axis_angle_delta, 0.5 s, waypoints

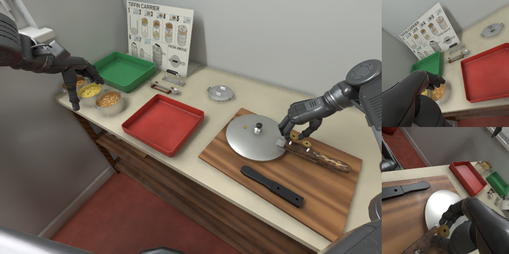R 540 -403 893, 0 -1 -100, -9 100 -1, 19, tips 15 30 124, 23 63 125, 6 65 125, -10 43 57, -22 42 51. L 466 192 1051, 0 0 -100, -100 0 0, 96, tips 15 12 123, 21 -106 124, 4 -106 125, -13 -107 122, -28 -104 102. Base. Camera 118 -206 1368, 64 20 -75, 22 -97 -7

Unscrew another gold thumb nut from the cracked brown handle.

right position: -0.2 0.0 1.2; rotation: 0.01 -0.01 -1.00 25.4; gripper: 0.4; thumb: 0.0 0.5 -0.1; index: 0.0 -0.1 0.0; middle: 0.0 -0.4 -0.1; ring: 0.0 0.0 -0.1; little: 0.1 -0.1 0.0
left position: 0.0 0.0 0.0; rotation: 0.99 0.07 0.10 0.1
base: 0.0 0.0 0.0
